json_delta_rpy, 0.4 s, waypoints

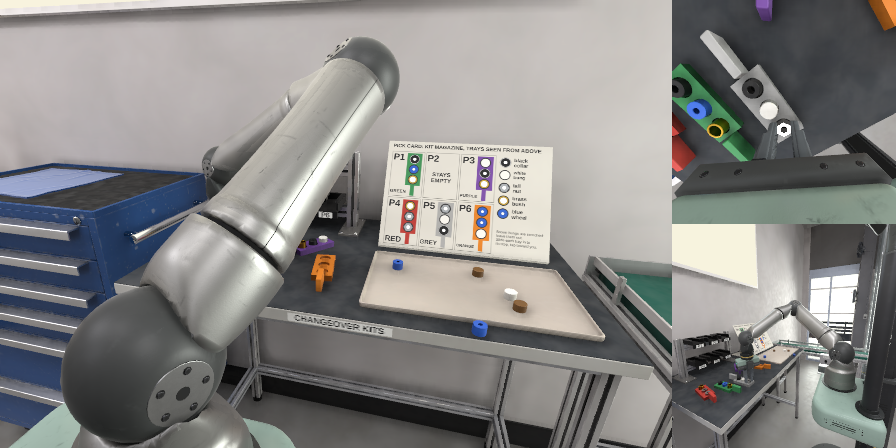R 471 183 28, 0 0 -100, -49 -87 0, 18. Base. Camera -149 -199 385, 91 22 -35, 24 -97 1

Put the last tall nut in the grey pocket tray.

{"arm": {"position": {"x": 0.5, "y": 0.1, "z": -0.7}, "rotation": {"roll": 0.0, "pitch": -0.1, "yaw": 0.0}, "grip": 0.27}, "base": {"forward": 0.0, "left": 0.1, "turn_left": 0.0}}
